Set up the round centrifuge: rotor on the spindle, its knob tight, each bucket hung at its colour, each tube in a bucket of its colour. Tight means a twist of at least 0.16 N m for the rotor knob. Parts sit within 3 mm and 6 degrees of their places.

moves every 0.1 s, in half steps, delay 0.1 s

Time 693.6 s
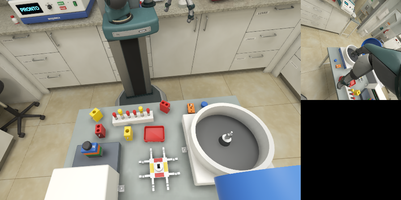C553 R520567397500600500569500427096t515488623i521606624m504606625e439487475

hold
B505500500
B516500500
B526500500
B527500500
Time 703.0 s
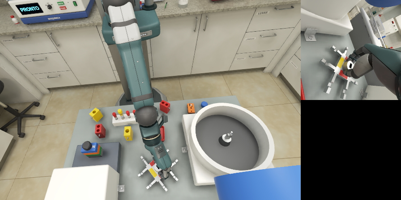C553 R496658284477596483558500419027t516525624i524566625m506568625e473545375

R499506504492486511500
R498504502497494506500
hold
hold
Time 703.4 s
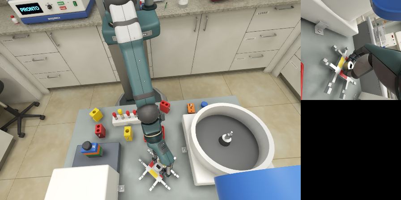C553 R496658284472593475566500425027t515525624i523565625m506568625e473545375

hold
R500502500t501505499i500498499m500498499
Rt501500500i500501500m500499500
R500502500500500500500t500498500i500502500m500502500
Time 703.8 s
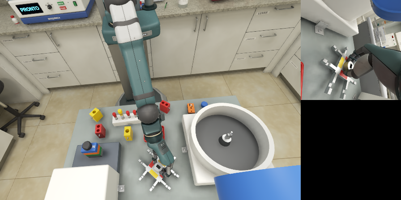C553 R496658284472593475566500425027t515525624i523565625m506568625e473545375

Rt500496500i500505500m500504500
Rt500491500i500512501m500510500
R498500500t500491500i500515501m500508500
Rt500495500i501515501
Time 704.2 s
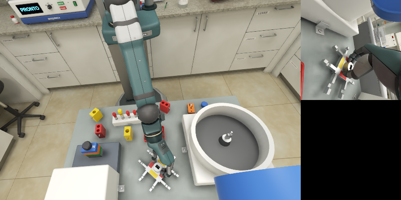C553 R496658284472593475566500425040t515518624i523571625m506575625e473544375

Ri501510500
R498500498503506494500i501506500
R496494497504516487500i500498500
R494490497506528477500i500495500
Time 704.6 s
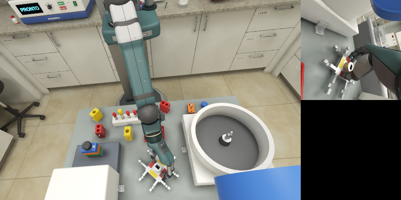C553 R496658284474594477563499423051t515515624i524584625m506578625e473544375

R492486497510538469500i500495500
R491484496510544465500i500497500
R491484496509546463500
R491484496509546463500
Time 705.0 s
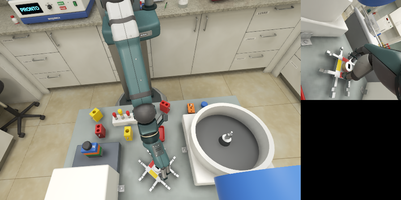C553 R495655284491599489537493407048t515515624i524579625m506578625e471542375

R491484496511546463500
R490486498511546463500
R490488498508546465500
R492488499508538469500
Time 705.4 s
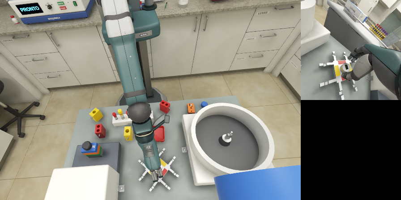C553 R494652283517599495501495400048t515515624i524578625m506578625e469540376

R494492499506528477500
R496496501504518487500
R496498501501508494500
R498498500500502498500
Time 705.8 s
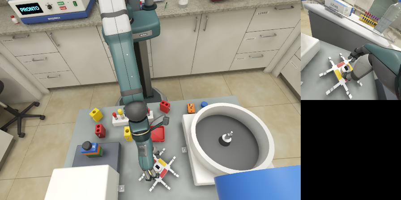C553 R494651283530595494481500402048t515515624i524578625m506578625e468539376

R500498500500502498500
R500500500
hold
hold
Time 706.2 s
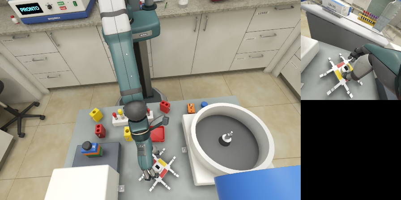C553 R494650283531595494480500402048t515515624i524578625m506578625e468539376

hold
R500516500500498502500
R502530498t500504500i500496500m500497500
R502534498t501504500i500498500m500499500
R502528500500498502500t500504500i500496500m500496500
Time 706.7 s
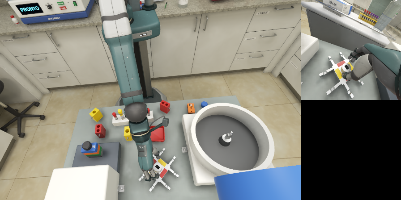C553 R494655283530595494481500402045t515517624i524577625m506577625e468543375

R500518500t500504500i500495500m500496500
R500508500t500504500i500495500m500496500
Rt500504500i500495500m500496500
R500502502t500504500i500495500m500496500
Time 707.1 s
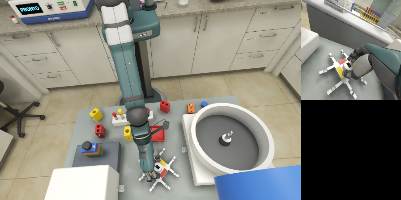C553 R494658283530595494482500402036t515521624i524571625m506572625e468545374

Rt500504500i500495500m500496500
Rt500504500i500495500m500496500
Rt500499500i500500499m500496500
Rt500501500i500498500m501500500
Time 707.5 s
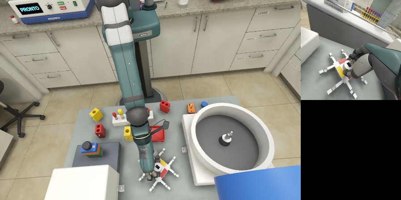C553 R494658283530595494482500402030t515523625i524568625m506568625e468545374

Rt500506499i499496499m500499499
R502502500501496504500t501511498i499494499m500498499
R502502498500488510500t501512498m500496499
R504502499501478518500
R505504497502468525500i499494499m500496499
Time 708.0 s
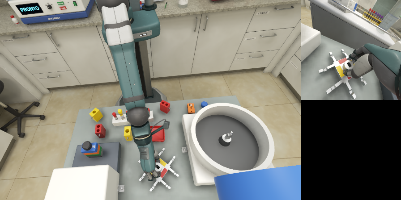C553 R494658283523597497491499400028t516525624i524567626m507568625e469545374

R506504499501462529500
R506504499499460528500
R506504501498468524500
R504504501497476516500
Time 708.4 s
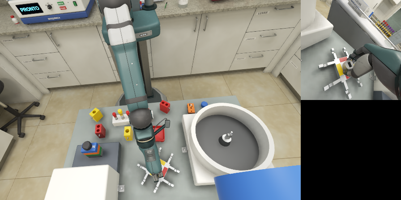C553 R494659283503600500518500402027t516525625i524568626m506567625e470546374

R502502500498486510500
hold
R502500500500498502500
hold
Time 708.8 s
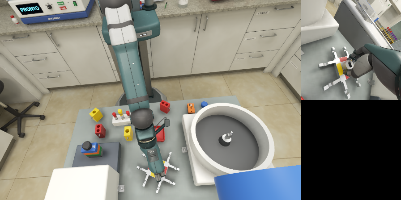C553 R494659283499600499524500403027t516525625i524568626m506567625e470546374

hold
hold
R500474500t501516496i499490497m500494498
R500446500t501522493i499487496m499491497
